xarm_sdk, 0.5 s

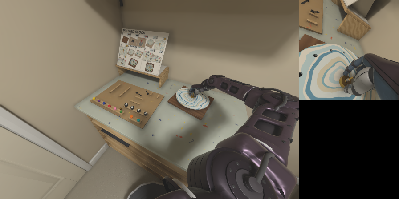R 392 -602 59, 0 1 -100, 98 -22 0, 7, tips 3 26 104, 21 52 106, 6 38 58, -9 35 52, -18 34 47. Base. Head -34 44. Camera 119 -50 530, 60 -40 -69, -56 -83 0
arm.set_servo_cartesian([391.8, -602.0, 59.5, -179.8, -0.4, 77.2])
arm.set_gripper_position(70)
arm.move_thumb(2.9, 25.7, 104.4)
arm.move_index(21.1, 51.7, 105.6)
arm.move_middle(5.6, 38.2, 57.8)
arm.move_ring(-8.6, 35.0, 52.2)
arm.move_little(-17.8, 34.4, 46.8)
base.move(0.0, 0.0, 0.0)
head.move(-33.9, 43.6)

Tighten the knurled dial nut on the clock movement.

arm.set_servo_cartesian([391.6, -602.3, 59.6, -179.8, -0.3, 77.0])
arm.set_gripper_position(125)
arm.move_thumb(-0.9, 23.1, 104.4)
arm.move_index(25.8, 55.2, 105.7)
arm.move_middle(5.6, 38.2, 57.0)
arm.move_ring(-8.7, 35.0, 52.1)
arm.move_little(-17.4, 34.4, 47.0)
base.move(-0.1, -0.1, 0.0)
